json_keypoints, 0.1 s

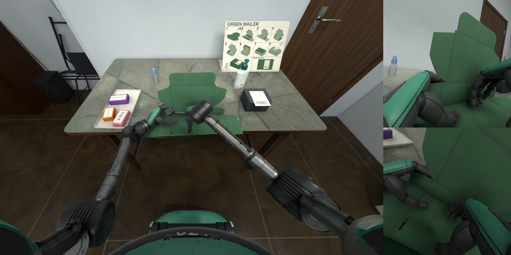R 539 12 784, 0 11 -99, 100 4 1, 63, tips 15 8 124, 21 86 125, 4 87 125, -12 88 122, -28 89 109. L 593 90 787, 24 -88 -41, -84 3 -55, 47, tips 21 -16 124, 21 -77 125, 4 -80 125, -12 -81 122, -28 -83 109. Base. Head 0 45. Camera 136 1 1282, 61 0 -79, 0 -100 0
{"right": {"points": [538.5, -1.6, 903.2, 497.1, 10.7, 783.8, 580.3, 13.7, 784.3], "thumb": [15.2, 8.1, 124.2], "index": [21.0, 86.0, 125.3], "middle": [4.3, 86.9, 125.2], "ring": [-12.4, 87.9, 121.8], "little": [-27.8, 89.2, 109.3]}, "left": {"points": [563.9, 195.0, 836.6, 564.6, 90.6, 768.5, 621.1, 88.8, 805.3], "thumb": [20.6, -15.9, 124.3], "index": [21.0, -76.6, 125.0], "middle": [4.1, -80.0, 125.2], "ring": [-12.4, -81.1, 121.7], "little": [-27.6, -82.8, 109.4]}, "base": [0.0, 0.0, 0.000], "head": [0.000, 0.786]}

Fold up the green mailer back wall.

{"right": {"points": [541.3, -5.2, 911.0, 497.4, 8.1, 792.1, 583.4, 11.2, 791.8], "thumb": [15.2, 5.9, 124.2], "index": [21.0, 86.3, 125.3], "middle": [4.3, 87.9, 125.2], "ring": [-12.4, 88.2, 121.7], "little": [-27.6, 89.1, 109.4]}, "left": {"points": [563.4, 191.9, 831.8, 562.6, 88.1, 762.0, 621.5, 85.7, 800.4], "thumb": [10.6, -11.9, 124.3], "index": [21.0, -74.6, 125.0], "middle": [4.1, -79.4, 125.1], "ring": [-12.4, -80.4, 121.7], "little": [-27.4, -83.1, 108.8]}, "base": [0.1, -0.1, 0.000]}
